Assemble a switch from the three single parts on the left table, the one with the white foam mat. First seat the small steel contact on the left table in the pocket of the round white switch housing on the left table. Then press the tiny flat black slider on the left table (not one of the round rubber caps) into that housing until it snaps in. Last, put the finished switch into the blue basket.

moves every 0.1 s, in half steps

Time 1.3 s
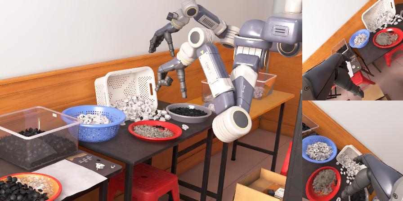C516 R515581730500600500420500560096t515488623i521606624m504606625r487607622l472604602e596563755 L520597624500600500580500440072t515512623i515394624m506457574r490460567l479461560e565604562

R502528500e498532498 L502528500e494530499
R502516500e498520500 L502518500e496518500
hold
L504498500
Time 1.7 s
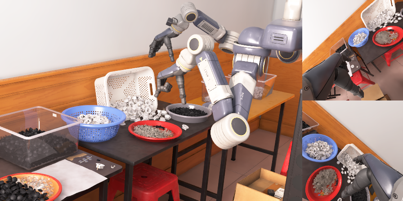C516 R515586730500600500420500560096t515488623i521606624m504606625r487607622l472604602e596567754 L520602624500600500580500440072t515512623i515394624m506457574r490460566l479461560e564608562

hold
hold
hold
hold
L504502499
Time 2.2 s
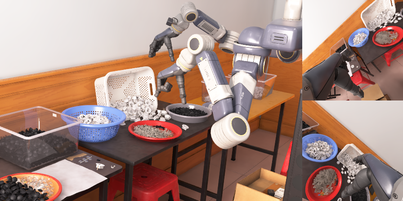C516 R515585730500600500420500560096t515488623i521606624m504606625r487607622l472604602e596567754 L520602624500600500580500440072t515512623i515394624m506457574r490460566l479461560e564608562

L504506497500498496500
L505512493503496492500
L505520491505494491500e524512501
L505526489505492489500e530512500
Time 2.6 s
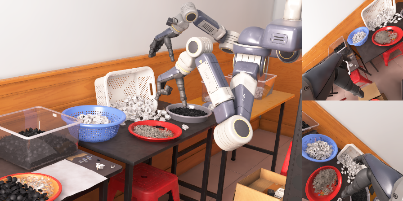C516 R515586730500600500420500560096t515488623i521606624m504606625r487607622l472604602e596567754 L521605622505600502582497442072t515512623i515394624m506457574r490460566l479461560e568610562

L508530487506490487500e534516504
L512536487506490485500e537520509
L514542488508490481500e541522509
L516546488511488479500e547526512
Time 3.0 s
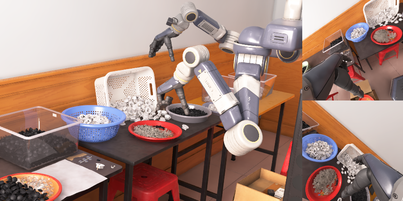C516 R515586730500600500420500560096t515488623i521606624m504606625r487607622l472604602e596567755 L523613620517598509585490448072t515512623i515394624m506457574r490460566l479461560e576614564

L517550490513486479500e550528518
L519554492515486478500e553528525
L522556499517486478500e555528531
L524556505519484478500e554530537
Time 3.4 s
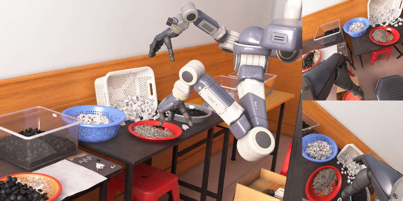C516 R515585730500600500420500560096t515488623i521606624m504606625r487607622l472604602e596567755 L527625619532592522588480456072t515512623i515394624m506457574r490460566l479461560e589621569

L525558513521484476500e551532543
L524556521523486479500e546532550
L521554529525488481500e543530558
L517550538526488483500
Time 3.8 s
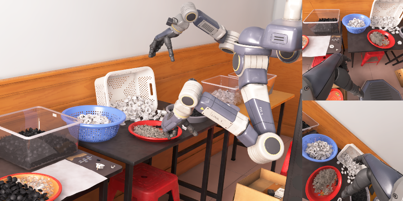C516 R515585730500600500420500560096t515488623i521606624m504606625r487607622l472604602e596567754 L532637624543580542588473461072t515512623i515394624m506457574r490460566l479461560e600628581

L512542548528488485500
L503534555528488487500e517528573
L493528560527490491500e506528577
L482520566529492496500e496526580
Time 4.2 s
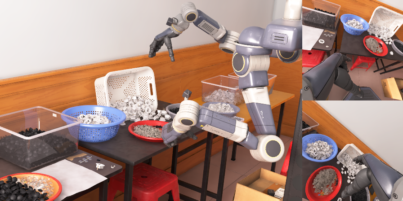C516 R515586730500600500420500560096t515488623i521606624m504606625r487607622l472604602e596567754 L533645637546564562589472463072t515512623i515394624m506457574r490460566l479461560e604634597

L471508567526492499500e484522579
L462498566526494503500e472518575
L450488562523494507500e461514570
L438478557519494510500e450512562
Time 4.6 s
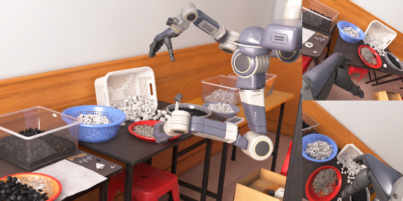C516 R515585730500600500420500560096t515488623i521606624m504606625r487607622l472604602e596567754 L524645652542551575591481463072t515512623i515394624m506457574r490460566l479461560e599638613

L430468548516496514500
L425462539512496518500e433504540
L420456528508496519500e430498528
L416454514501496522500e424494515
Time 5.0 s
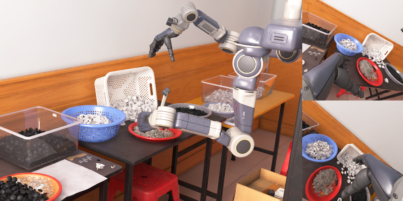C516 R515586730500600500420500560096t515488623i521606624m504606625r487607622l472604602e596567754 L509638660535548581593494463072t515512623i515394624m506457574r490460566l479461560e585639623

L415454503497498524500e421492504
L418456496491498525500e423488490
L425462489485500526500e428486479
L433470486479502526500e433484471
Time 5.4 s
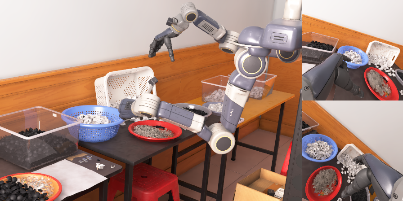C516 R515586730500600500420500560096t515488623i521606624m504606625r487607622l472604602e596567755 L488628660524559577593511464072t515512623i515394624m506457574r490460566l479461560e567637621

L441480485475504523500e442482467
L449488486473506523500e450480462
L454498482471506523500e457478458
L460506479469508520500e463478459
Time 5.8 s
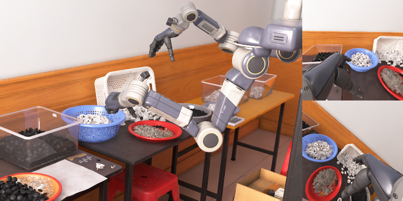C516 R515585730500600500420500560096t515488623i521606624m504606625r487607622l472604602e596567755 L475627656515576563588518456072t515512623i515394624m506457574r490460566l479461560e556632613

L465510475468508518500e467478458
L467514472468508516500e471478458
L470518466468506514500e475478459
L475520461468506512500e481478459
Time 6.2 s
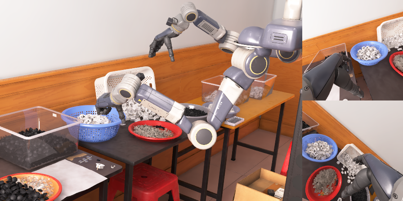C516 R515586730500600500420500560096t515488623i521606624m504606625r487607622l472604602e596567755 L467631649508591541583516447072t515512623i515394624m506457574r490460566l479461560e549627604

L479520459470506510500e485478462
L481520457471504508500e486480464
L483520456473504507500e488482464
L487518458475504507500e492482469
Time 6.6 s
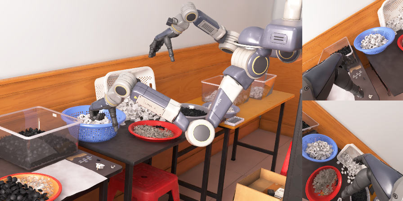C516 R515586730500600500420500560096t515488623i521606624m504606625r487607622l472604602e596567755 L462636639503598520580509441072t515512623i515394624m506457574r490460566l479461560e546623595

L491516461479504505500e495482473
L493512463481502504500e495484477
L494510469484502502500e495488479
L497508475488502502500e496490483
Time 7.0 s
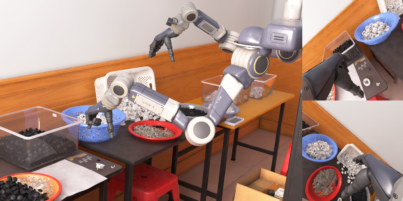C516 R515586730500600500420500560096t515488623i521606624m504606625r487607622l472604602e596567755 L459640630501600505578503438072t515512623i515394624m506457574r490460566l479461560e546620590

L499506480490502501500e497492490
L500504486494500501500e497494494
hold
hold
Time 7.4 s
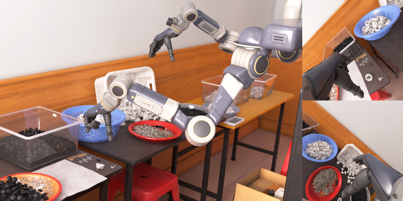C516 R515585730500600500420500560096t515488623i521606624m504606625r487607622l472604602e596567755 L458641626500600500578500437072t515512623i515394624m506457574r490460566l479461560e546619588

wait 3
L504496500
L506496501
hold
hold
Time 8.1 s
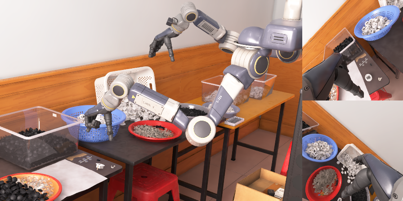C516 R515585730500600500420500560096t515488623i521606624m504606625r487607622l472604602e596567755 L459641627500600500578500437072t515512623i515394624m506457574r490460566l479461560e546619588

hold
L502510500t500493502i500507502
L502522500t500488502i500511502
L502530500t500489501i500512501
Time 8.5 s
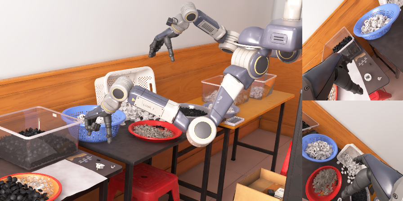C516 R515585730500600500420500560096t515488623i521606624m504606625r487607622l472604602e596567755 L459643627500600500578500437062t515506625i515401626m506457574r490460566l479461560e547620588

L502532500t500490499i500511495
L504532500498502500500t500492494i500510490
L502532500t500490488i501512483
L502534500t501489484i501511487
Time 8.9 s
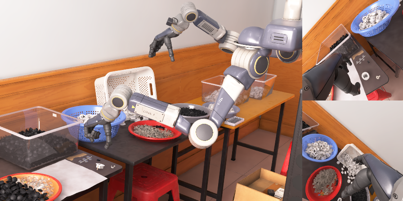C516 R515585730500600500420500560096t515488623i521606624m504606625r487607622l472604602e596567755 L459652626501600500577499437037t516490616i516421612m506457574r490460566l479461560e548622590

L502534500t501490487i500503492
L502530500t500494493i500502498
L502528500t499500500i500503499
L504526500t500495499i501509498m500500498r500500498l500500498
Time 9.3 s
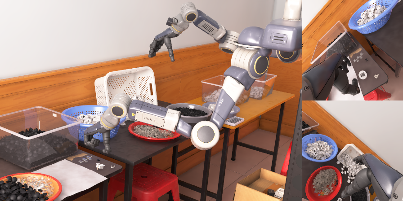C516 R515585730500600500420500560096t515488623i521606624m504606625r487607622l472604602e596567755 L459659626500600500578499437028t516483608i516425607m506457574r490460566l479461560e550624591

L504524500t500499499i500501500m500499500r499500500l501500500
L502524500m500500501r500500501
L502522500i499496501m500500501r500500501l500500501
L502518500
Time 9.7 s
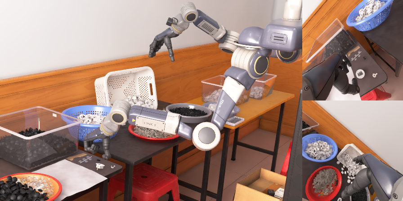C516 R515585730500600500420500560096t515488623i521606624m504606625r487607622l472604602e596567755 L459665626501600500578499437026t516482606i516425607m506456574r490460566l479461560e552625592

L502516500
L502514500
L502514500
hold
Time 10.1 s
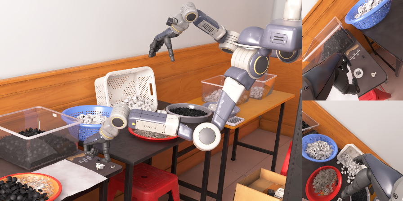C516 R515585730500600500420500560096t515488623i521606624m504606625r487607622l472604602e596567755 L459668626501600500578499437026t516482606i516425607m506456574r490460566l478461560e552626593

hold
hold
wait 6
L504506500
L506516503500498500500e504500499
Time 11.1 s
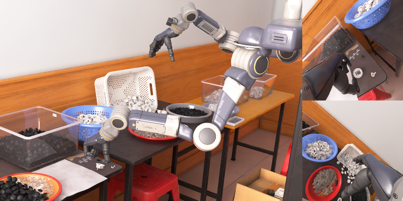C516 R515585730500600500420500560096t515488623i521606624m504606625r487607622l472604602e596567755 L459669626500600500578499437026t516482606i516425607m506456574r490460566l478461560e552626593

L508520503
L506518503500498500500
L506518503500498500500
L506518503500496502500
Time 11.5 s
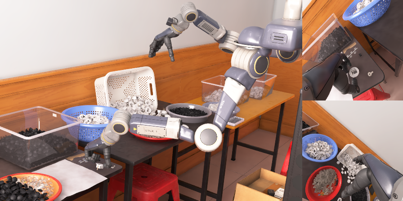C516 R515586730500600500420500560096t515488623i521606624m504606625r487607622l472604602e596567755 L460674627501600500579499438026t516482606i516425607m506456574r490460566l478461560e554627594

L504516500
L502512498500498500500
hold
hold
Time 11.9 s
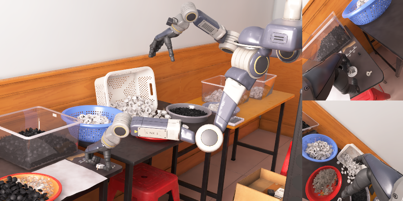C516 R515585730500600500420500560096t515488623i521606624m504606625r487607622l472604602e596567755 L460676627500600500580500440026t516482606i516425607m506456574r490460566l478461560e555627594

Lt500496500i500504500
Li501505500
Lt501496500
Li501505500
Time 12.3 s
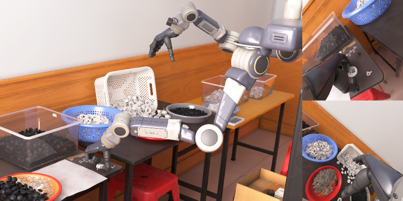C516 R515585730500600500420500560096t515488623i521606624m504606625r487607622l472604602e596567755 L460676627500600500580500440020t517478606i517430607m506456573r490460566l478461560e555627594

Li500505500
Lt500498500
Lt500499500i499500500
Lt500499499i500501499r500500499l500500499
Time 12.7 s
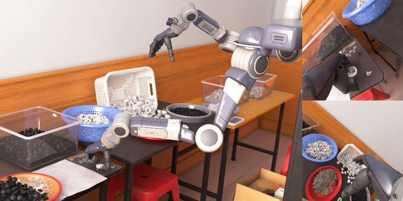C516 R515585730500600500420500560096t515488623i521606624m504606625r487607622l472604602e596567755 L460676627500600500580500440017t517477607i517432608m506456573r490460566l478461560e555627594

Lt500497498i501504498m500500497r500500497l501500497
Lt500497499
Lt500496499i500504499m500500497r500500497l501499497
Lt500497500i500503500m500500497r500500497l501499497
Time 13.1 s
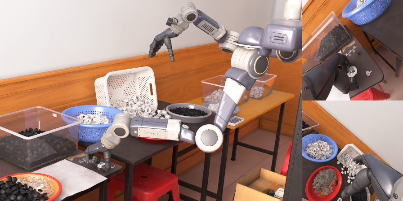C516 R515586730500600500420500560096t515488623i521606624m504606625r487607622l472604602e596567755 L460677627500600500580499440012t517473605i518437606m506456570r490460563l479460556e555627594

Lt501498501i500501502m500500504r500500503l500500503
L502494500t501497501i500503502
L502492500t500496501i500504501
Lt500496500i501505500
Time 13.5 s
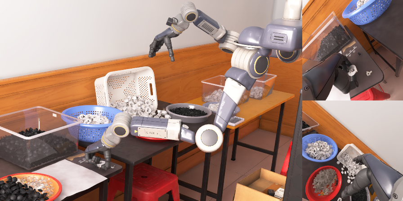C516 R515585730500600500420500560096t515488623i521606624m504606625r487607622l472604602e596567755 L460676627500600500580499440006t517469606i518440608m506457574r490460566l479461559e555627594

Lt500496500i501505500
Lt500499499i500502499
Lt500497498i500503497m500500497r500500498l500500498
L504498500500502500500t501496498i501504497r500500497
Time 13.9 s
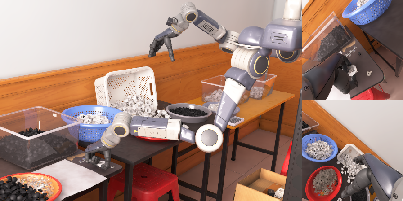C516 R515585730500600500420500560096t515488623i521606624m504606625r487607622l472604602e596567755 L460676627500600500580499440005t517468606i518441608m506456573r490460565l479461558e555627594

L506496499500514500500t501495498i501505498m500500497r500500497l501500497
L511494495500526500500m500500497r500500497
L517496492500532500500m500500497r500500497l501499498
L521498493500534500500m500500497r500500497l500500498
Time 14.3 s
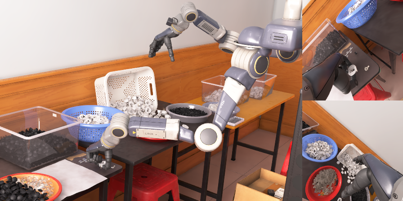C516 R515585730500600500420500560096t515488623i521606624m504606625r487607622l472604602e596567755 L462676626500600499566499425004t518467606i518441608m506456569r490460561l479460556e553626593

L519498494500534500500
L515500496502532500500i501506497m500500497r500500497l500500498
L508504497502520500500
L504504499t500498499i501504498
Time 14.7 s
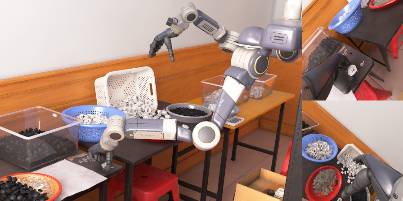C516 R515585730500600500420500560096t515488623i521606624m504606625r487607622l472604602e596567755 L464676625500600500551500414004t518467606i518441608m506456566r491460559l479460553e551624591

Lt500499500i500502500m500500501r500500501
Lt500501500i500499500m500500502l500500501
Lt500502500i500498500
Lt500504501i500497499
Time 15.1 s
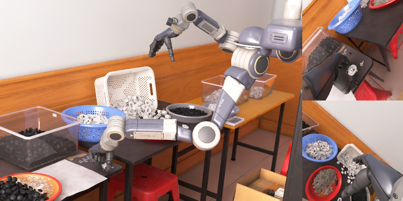C516 R515585730500600500420500560096t515488623i521606624m504606625r487607622l472604602e596567755 L464676625500600500551500414006t518468606i518439609m506456567r491460560l479460554e551624591

Lt500505500i500496499
Lt499511500i499488499m500500503r500500502l501501502
Li498487500m500500505l501501503
Lt498507500i498491500m500500505r500500502l501501503
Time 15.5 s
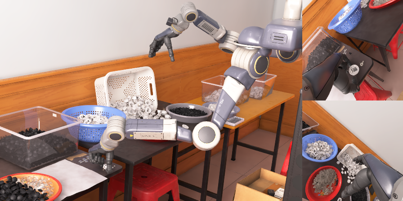C516 R515585730500600500420500560096t515488623i521606624m504606625r487607622l472604602e596567755 L464677625500600500551500414022t517479607i517428608m506457570r491460561l479461556e551624591

Lm500500504r500500502l500500502
Lr500500502l500500502
Lr500500502
Lr500500502l500500502
hold
Lr499499501
Lr499499501
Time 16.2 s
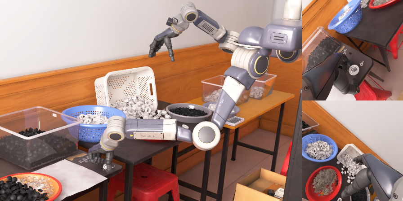C516 R515585730500600500420500560096t515488623i521606624m504606625r487607622l472604602e596567755 L464677625500600500551500414026t516481607i516425608m506457574r490460565l479461560e551624591

L502490500
L502482500
L502474500
L504470500498498500500
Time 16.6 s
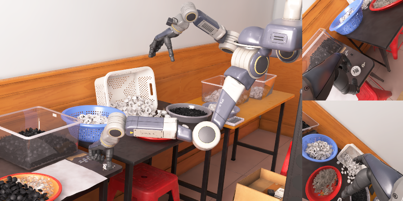C516 R515585730500600500420500560096t515488623i521606624m504606625r487607622l472604602e596567755 L464673625500600500552500414026t516481607i516425608m506457574r490460566l479461560e551624591

L509470505500486500500e515506494
L521476511502476502500t501496500i501504500e532518500
L532482518502470502500t501495500i501505500
L539488525502470502500i501505500
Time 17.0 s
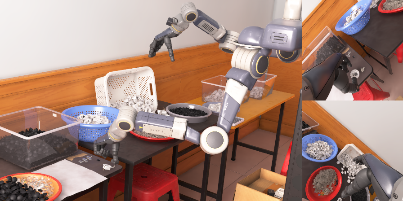C516 R515585730500600500420500560096t515488623i521606624m504606625r487607622l472604602e596567755 L469668628499600501566501425020t517478607i517429608m506457574r490460566l479461560e558628591

L539496525500470500500i500505500
L537504523500472500500i500505500
R502500500 L528512518502478502500t500498500
L519516510502486502500t500497500
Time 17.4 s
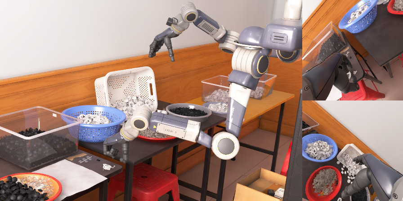C516 R515586730500600500420500560096t515488623i521606624m504606625r487607622l472604602e596567755 L475669632498600501578502438016t517476607i517434608m506457574r490460566l479461560e569634598

L509510505500492500500
Lt500499499i500503499m500500499r500500499l500500499
L502500500t500498500i500499500m499500500r501500500l501500500
Lt500499499i500501499
Lt501499500i500499500m500500501r500500501
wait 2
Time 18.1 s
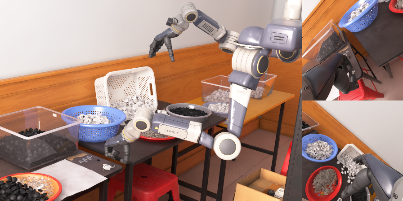C516 R515586730500600500420500560096t515488623i521606624m504606625r487607622l472604602e596567754 L476671632498600501581502441012t518472606i518434607m506457574r490460566l479461560e571635600

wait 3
L500500500
L496504500
L496506500
L496508498
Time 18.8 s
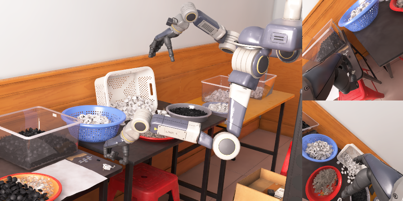C516 R515586730500600500420500560096t515488623i521606624m504606625r487607622l472604602e596567755 L475672632498600501581502441012t518472606i518434607m506457574r490460566l479461560e571635599

L494508497
L494506499
L496506500
L496506500
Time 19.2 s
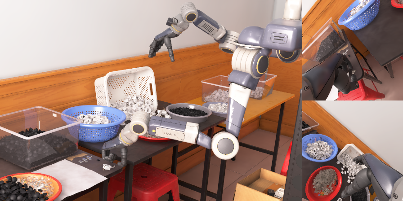C516 R515586730500600500420500560096t515488623i521606624m504606625r487607622l472604602e596567755 L474674632498600501581502441012t518472606i518434607m506457574r490460566l479461560e569634599

L496506500
L494506499
L494506499
L496506500
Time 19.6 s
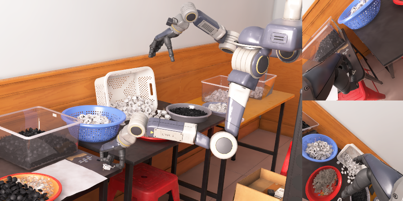C516 R515586730500600500420500560096t515488623i521606624m504606625r487607622l472604602e596567755 L472676632498600501581502441012t518472606i518434607m506457574r490460566l479461560e568634598

L498504498
L500502498
L500500500
L500500500
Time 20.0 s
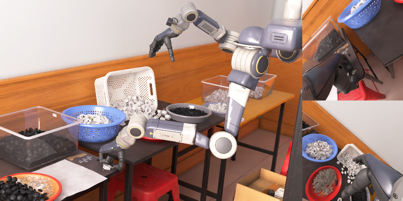C516 R515586730500600500420500560096t515488623i521606624m504606625r487607622l472604602e596567755 L472677631498600501581502441012t518472606i518434607m506457574r490460566l479461560e568634598

L498500500
L500502500
L500502500
L500502500
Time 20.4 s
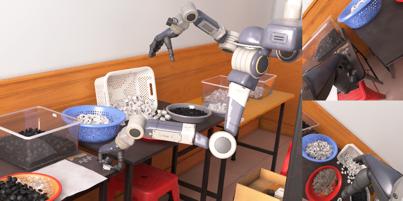C516 R515586730500600500420500560096t515488623i521606624m504606625r487607622l472604602e596567755 L471678631498600501581502441012t518472606i518434607m506457574r490460566l479461560e567634598

L500502500
L500502500t499500501
L502498500
Li500500501
L504500500
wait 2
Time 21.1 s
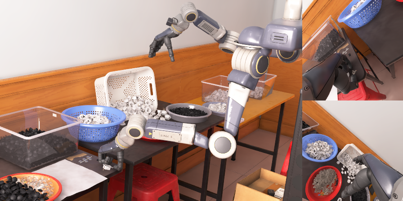C516 R515586730500600500420500560096t515488623i521606624m504606625r487607622l472604602e596567754 L471677631498600501581502441011t517472606i518434608m506457574r490460566l479461560e567633598

Lt500501500
hold
L506500501
Lt500496500i500505500
hold
Lt500496500i500505500
